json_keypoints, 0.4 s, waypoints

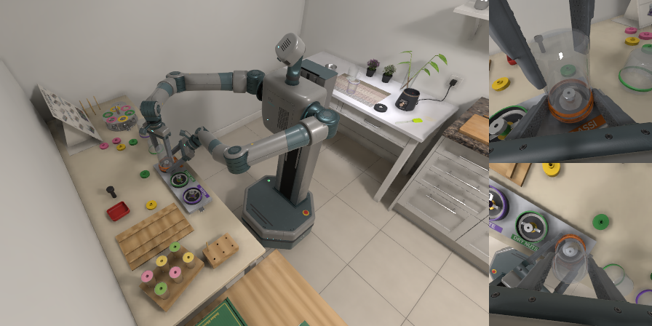R 656 -284 138, 0 0 -100, 36 -93 0, 72. L 654 -283 41, 77 -29 -57, -35 -94 0, 92. Base. Camera 938 711 1048, -44 -53 -72, -77 64 0
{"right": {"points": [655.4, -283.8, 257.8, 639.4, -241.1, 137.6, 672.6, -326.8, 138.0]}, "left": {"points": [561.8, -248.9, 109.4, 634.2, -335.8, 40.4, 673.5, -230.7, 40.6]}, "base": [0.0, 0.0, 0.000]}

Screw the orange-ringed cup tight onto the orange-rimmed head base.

{"right": {"points": [655.8, -283.3, 256.2, 681.6, -249.5, 136.1, 630.0, -318.1, 136.3]}, "left": {"points": [562.4, -249.4, 109.3, 636.4, -331.5, 40.1, 672.2, -235.8, 40.3]}}
